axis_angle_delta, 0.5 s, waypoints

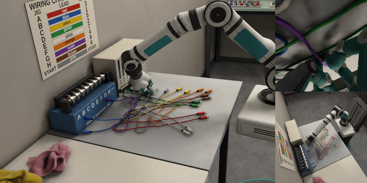R 643 88 8, 6 -50 -86, 10 -86 50, 19, tips 0 28 100, 26 -8 108, 11 6 141, -11 4 140, -26 -9 108. Camera -70 1227 666, 50 -75 -43, -85 -52 -8

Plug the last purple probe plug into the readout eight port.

position: 0.1 -3.2 3.8; rotation: -0.81 -0.09 -0.58 4.8; gripper: 0.4; thumb: 0.0 0.0 0.0; index: 0.0 0.0 0.0; middle: -1.7 -0.3 -0.9; ring: 1.8 -0.1 -0.8; little: 0.0 0.0 0.0
